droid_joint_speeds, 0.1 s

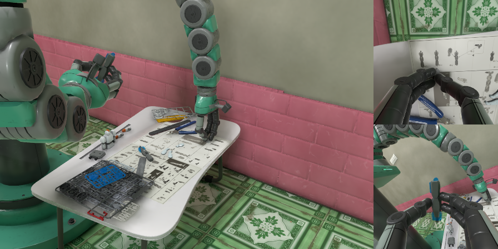R joints 30 34 9 17 40 33 -56, 418 -225 595, -3 100 0, 87 3 -50, 12, tips 0 -15 146, 12 14 147, -12 16 147. L joints -18 37 3 12 4 7 68, 621 77 290, 2 0 -100, -51 -86 -1, 0, tips 0 6 145, 12 -7 147, -12 -7 146. Camera 705 -923 835, -13 88 -45, 99 15 0

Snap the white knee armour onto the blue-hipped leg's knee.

[0.00, 0.00, 0.00, 0.00, 0.00, 0.00, 0.00, 1.00, 0.000, 0.000, 0.000, 0.000, 0.000, 0.000, 0.000, 0.000, 0.000, -0.01, -0.08, 0.02, 0.08, -0.02, -0.02, -0.02, 1.00, 0.000, -0.022, -0.009, 0.000, 0.009, -0.010, 0.000, 0.014, -0.011]
